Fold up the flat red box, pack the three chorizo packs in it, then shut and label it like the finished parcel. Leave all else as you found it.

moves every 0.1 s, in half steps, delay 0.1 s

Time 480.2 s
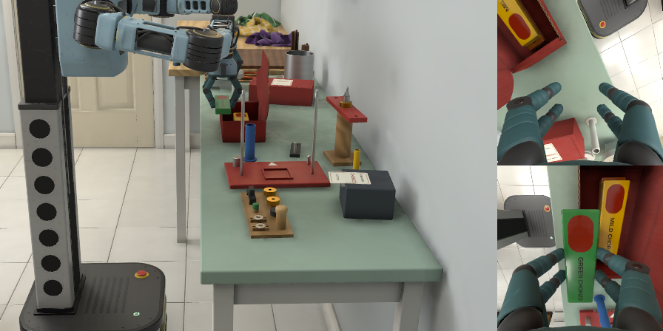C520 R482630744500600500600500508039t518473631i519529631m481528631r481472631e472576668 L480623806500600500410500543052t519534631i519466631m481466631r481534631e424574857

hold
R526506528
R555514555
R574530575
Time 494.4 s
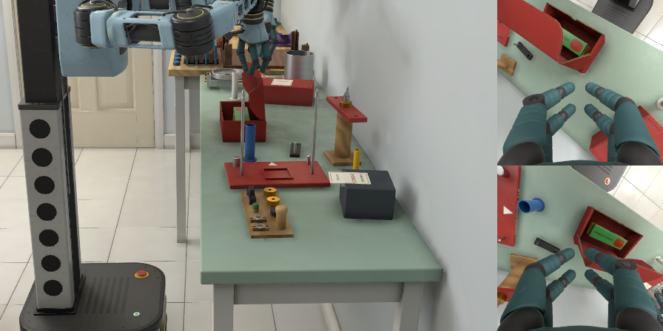C520 R505600725503598519456484589013t518485631i519515631m481515631r481486631e467563649 L511604801497592462442530575014t519515631i519485631m481486631r481514631e442572846

R550520465519606545500
R544516467518594541500
R538514472514580533500
R523508481509552521500
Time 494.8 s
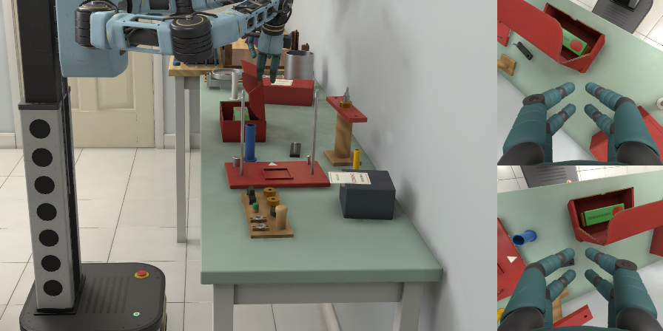C520 R514603720492594532523471593013t518485631i519515631m481515631r481486631e466566648 L511604801497592462441530575014t519515631i519485631m481486631r481514631e442572846

R511504491505526510500
hold
hold
hold
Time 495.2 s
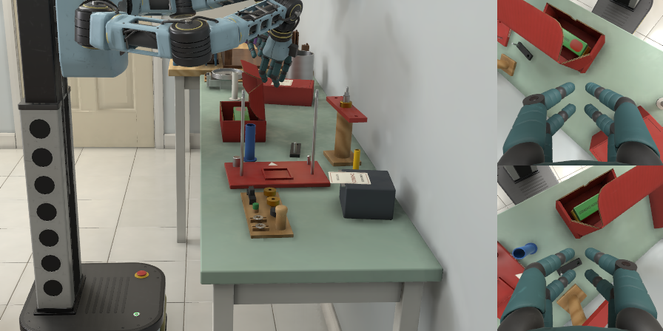C520 R518604718491592538546470584013t518485631i519515631m481515631r481486631e466568647 L511604801497592462441530575014t519515631i519485631m481486631r481514631e442572846

hold
R497528516498498500500t500497500i500503500m500503500r500496500 L499528484502502500500t500503500i500497500m500496500r500504500
R498556532496498500500t500485500i500515500m500515500r500484500 L502558468504502502500t500515500i500485500m500484500r500515500
R499586546494498502500r500485500e518526541 L505586456506502504500r500515500
R501594552492496502500e519524549 L505594450506502504500
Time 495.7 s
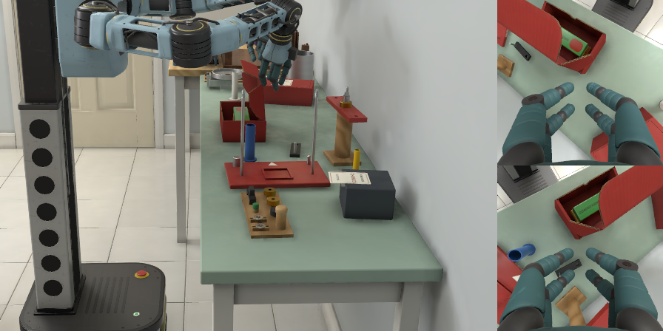C520 R518610721490593536545472584028t518477631i519521632m481521632r481478631e467571650 L511610798496593463442528576028t519523631i519478632m481478632r481521631e443575843

R490572562492488500500 L498570440508510498500
R480538567492482494500 L490538431508516494500
R476508569496488494500 L486508427504512494500
R476498563504498496500 L484500433496502496500
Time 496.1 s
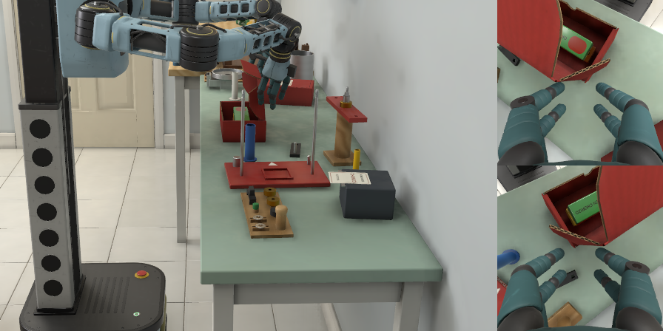C520 R516622732488594531539476589043t518470631i519529631m481530631r481470631e470573659 L511622787494594468447525581043t519530631i519470631m481470631r481530631e447579839

R466506538517496489500 L471504456485506487500e483510517
R451514513527484480500 L455514479475516476500
R444524499532472474500 L444524493474528470500
R444530497530466474500t500503500 L444530493474534470500
